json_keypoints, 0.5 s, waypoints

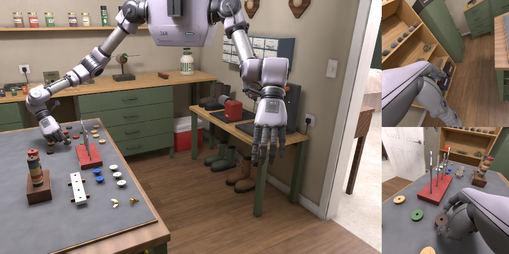R 338 -477 48, -33 26 -91, 70 72 -5, 13, tips 15 27 124, 22 66 125, 5 44 65, -12 41 57, -27 38 53. L 592 425 254, 0 0 -100, -100 0 0, 96, tips 15 12 123, 26 -105 124, 5 -106 125, -16 -106 122, -40 -102 103. Base. Camera 1306 455 584, -89 -29 -36, -31 95 0
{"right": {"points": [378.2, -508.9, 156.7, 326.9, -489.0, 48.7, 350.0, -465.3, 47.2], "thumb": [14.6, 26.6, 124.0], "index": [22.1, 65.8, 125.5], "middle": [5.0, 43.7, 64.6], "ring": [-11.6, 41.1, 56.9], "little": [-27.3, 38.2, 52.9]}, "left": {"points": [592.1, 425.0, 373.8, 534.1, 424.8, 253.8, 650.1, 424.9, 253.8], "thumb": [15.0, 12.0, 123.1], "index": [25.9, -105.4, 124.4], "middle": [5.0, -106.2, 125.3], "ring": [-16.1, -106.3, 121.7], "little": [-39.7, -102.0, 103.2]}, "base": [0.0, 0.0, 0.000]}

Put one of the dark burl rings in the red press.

{"right": {"points": [416.3, -445.9, 223.1, 369.5, -420.8, 115.0, 383.5, -406.5, 114.1], "thumb": [15.9, 37.6, 121.4], "index": [21.2, 54.9, 122.1], "middle": [5.0, 44.7, 63.1], "ring": [-11.6, 42.0, 56.1], "little": [-27.3, 39.4, 50.9]}, "left": {"points": [592.1, 424.7, 373.7, 534.1, 424.5, 253.6, 650.1, 424.5, 253.7]}, "base": [0.2, 0.1, 0.000]}
